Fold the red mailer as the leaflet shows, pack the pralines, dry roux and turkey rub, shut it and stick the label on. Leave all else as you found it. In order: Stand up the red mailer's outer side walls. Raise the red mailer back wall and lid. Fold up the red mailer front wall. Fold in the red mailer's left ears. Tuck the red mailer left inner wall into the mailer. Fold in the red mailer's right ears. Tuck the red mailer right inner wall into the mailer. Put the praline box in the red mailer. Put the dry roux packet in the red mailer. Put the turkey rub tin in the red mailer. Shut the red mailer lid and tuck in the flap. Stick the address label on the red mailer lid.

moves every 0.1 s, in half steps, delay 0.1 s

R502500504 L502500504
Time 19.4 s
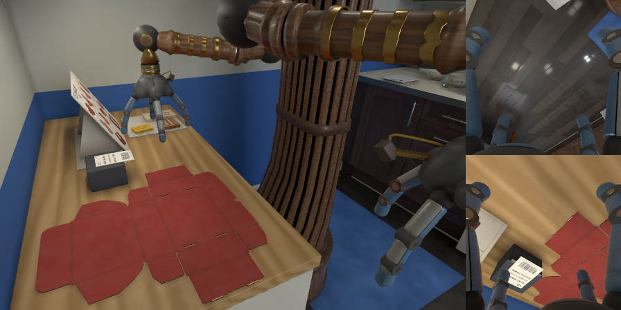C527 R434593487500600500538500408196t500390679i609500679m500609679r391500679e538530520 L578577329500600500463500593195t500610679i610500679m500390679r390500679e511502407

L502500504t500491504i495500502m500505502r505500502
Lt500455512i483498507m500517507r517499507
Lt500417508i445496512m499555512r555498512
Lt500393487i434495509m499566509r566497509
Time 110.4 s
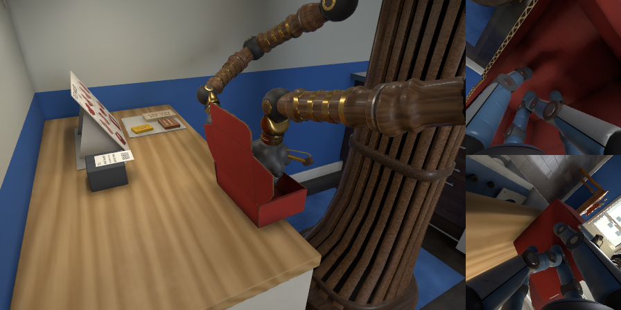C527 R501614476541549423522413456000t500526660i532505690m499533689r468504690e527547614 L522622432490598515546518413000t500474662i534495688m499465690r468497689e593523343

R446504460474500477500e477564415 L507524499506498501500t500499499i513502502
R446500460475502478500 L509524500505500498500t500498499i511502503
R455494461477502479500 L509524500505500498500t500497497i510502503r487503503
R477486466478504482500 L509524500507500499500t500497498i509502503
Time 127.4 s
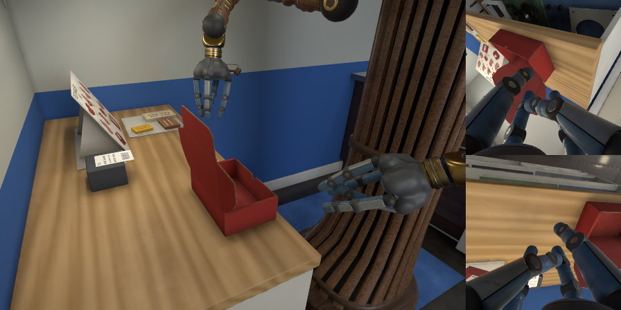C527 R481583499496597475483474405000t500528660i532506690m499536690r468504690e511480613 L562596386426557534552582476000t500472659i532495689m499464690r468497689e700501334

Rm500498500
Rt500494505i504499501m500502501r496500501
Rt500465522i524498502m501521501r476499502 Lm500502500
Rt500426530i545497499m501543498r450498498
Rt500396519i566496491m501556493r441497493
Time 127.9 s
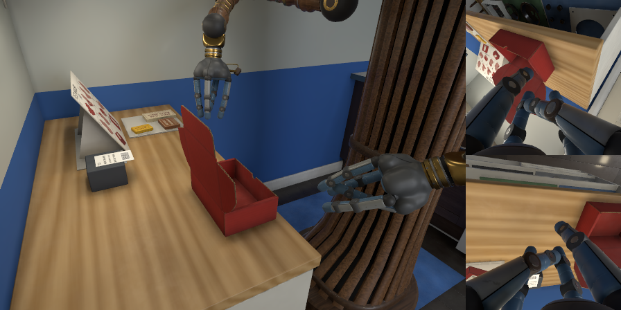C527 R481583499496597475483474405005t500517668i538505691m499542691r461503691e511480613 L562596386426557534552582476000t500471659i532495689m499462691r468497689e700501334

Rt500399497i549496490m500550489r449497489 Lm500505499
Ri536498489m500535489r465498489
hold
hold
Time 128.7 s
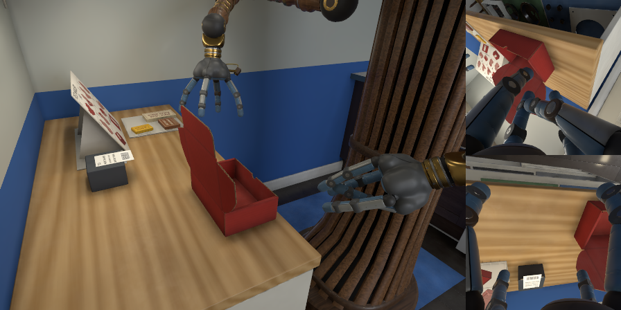C527 R479583502495597476477476406196t500391679i609500679m500609679r391500679e512480615 L562596386426557534552582476000t500472659i532495689m499463691r468497689e700501334

R441512586505550494500t500509502i489500503m500489503r511500503e513502514 L502502501t500500499
R442512585505548494500t500503500i496500500m500496500r504500500e509506509
R442512585506548494500t500502499r502500499e504504505
R443512587506550494500t500500499i500500498m500500498r500500498e502500501 Lt500499499m500503499
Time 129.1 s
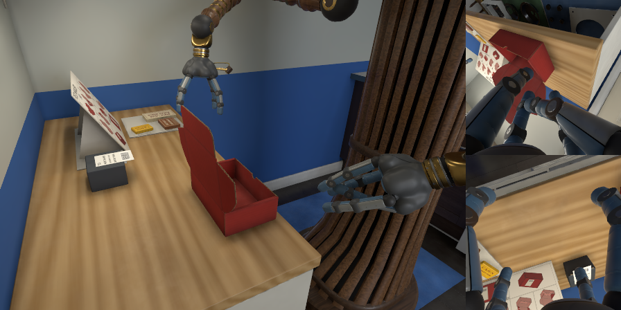C527 R466586521493598481442481421182t500399680i601500681m500601681r400500681e518479621 L562596386425557534552582476000t500472659i532495689m499463690r468497689e700501334

R444512586506550494500t500502500i498500499m500498499r502500499
R442512585507548495500t500503500i496500500m500497500r503500500
R443512583506548494500t500504500i494500501m500494501r506500501e489510492 Lm500501500
R443512583506550494500t500512502i483500503m500482503r518500503e484508487
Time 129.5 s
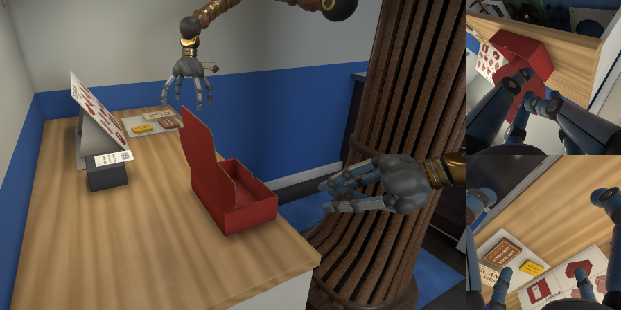C527 R452588540493599488416488448180t500400679i600500679m500600679r401500679e521480624 L562596386426557534552582476000t500472659i532495689m499464690r468497689e700501334

R442512585507550495500t500502500i497500500m500497500r503500500e480508483 Lm500501500
R442512585507548495500t500500499i500500498m500500498r500500498e476514481
R442510585506548494500t500498499i502500498m500502498r497500498e470514475 Lt500498499
R441510586506548494500t500502499
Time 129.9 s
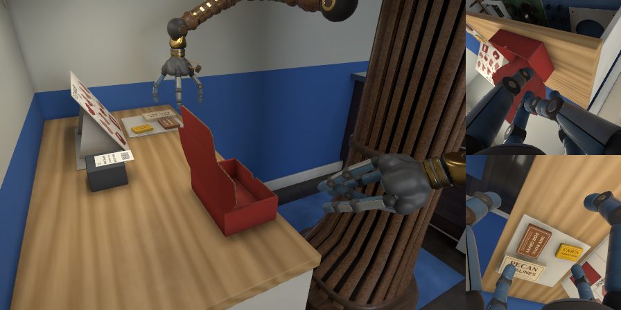C527 R439591559495600494402494483167t500406680i592500680m500592680r408500680e521481624 L562596386426557534552582476000t500472659i532495689m499463690r468497689e700501334

R442512585507548495500t500503500i496500500m500496500r505500500
R443514583507540495500t500511501i485500501m500486501r515500501e465530468 Lt500499499
R444514581504530497500t500502500i498500500m500498500r502500500e461532466
R445518579503518499500t500508501i491500501m500491501r508500501e462538464
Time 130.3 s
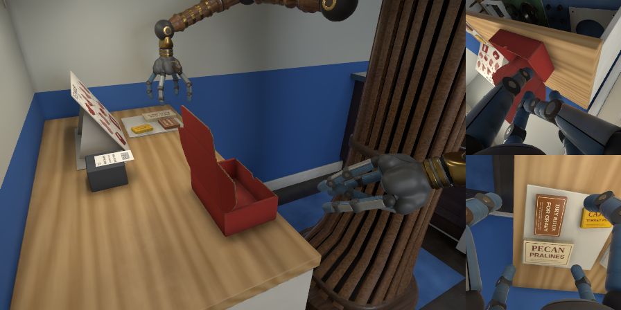C527 R425594578500600499402500518157t500410679i587500679m500587679r414500679e516485620 L562596386426557534552582476000t500471659i532495689m499463690r468497689e700501334

R449522579t500497499i507500499m500506499r493500499e466546466
R449524575e463552463
R454524571e460544456
R473518542e469532464 Le481496490
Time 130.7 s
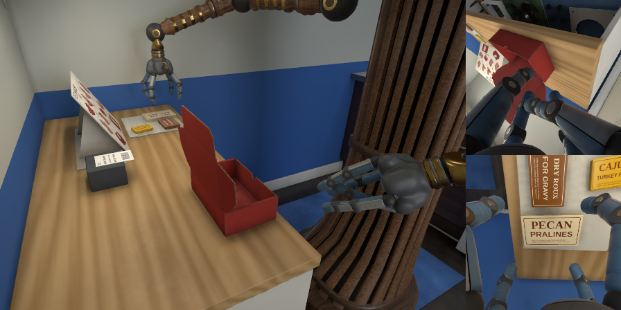C527 R413598596501600500403501526156t500412679i587500679m500587679r413500679e511494616 L562596386426557534552582476000t500471659i532495689m499463690r468497689e700501334

hold
R503498499
hold
hold
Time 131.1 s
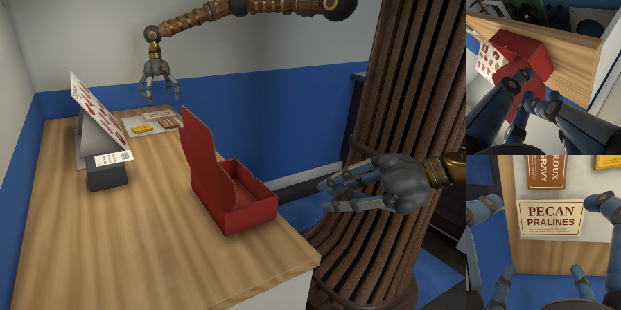C527 R409600601501600500403501526159t500410679i589500679m500589679r411500679e509497613 L562596386426557534552582476000t500471659i532495689m499463690r468497689e700501334

hold
R502498496
R502496496
hold
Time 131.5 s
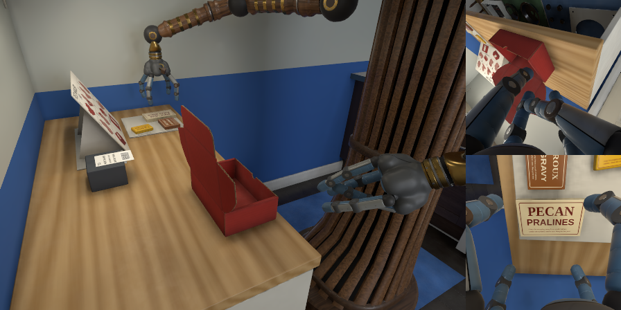C527 R409600601500600500403500525159t500410679i589500679m500589679r411500679e509497613 L562596386426557534552582476000t500471659i532495689m499463690r468497689e700501334

hold
hold
R505544496t500499500i501500500m500501500r499500500
R504586493
R505592494e475562462
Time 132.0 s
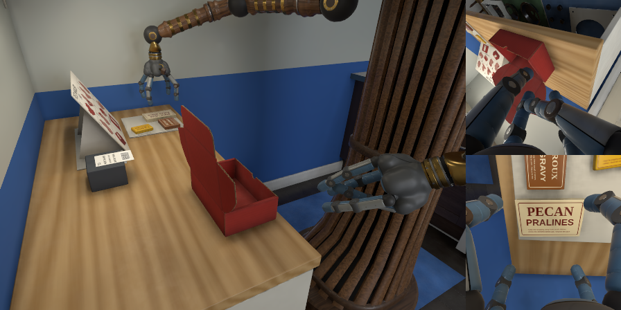C527 R409603601500600500403500525160t500410679i590500679m500589679r410500679e509499613 L562596386426557534552582476000t500471659i532495689m499463690r468497689e700501334

R504570497
R503550499
R505538498
R504520500
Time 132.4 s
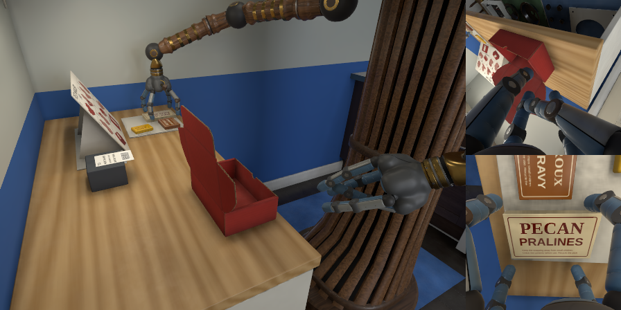C527 R409620600501600500403501525161t500410679i590500679m500590679r410500679e507510609 L561596386426557534552582476000t500471659i532495689m499463690r468497689e700501334

hold
hold
Rt500504500i497500500m500497500r503500500
Rt500510500i491500500m500491500r509500500
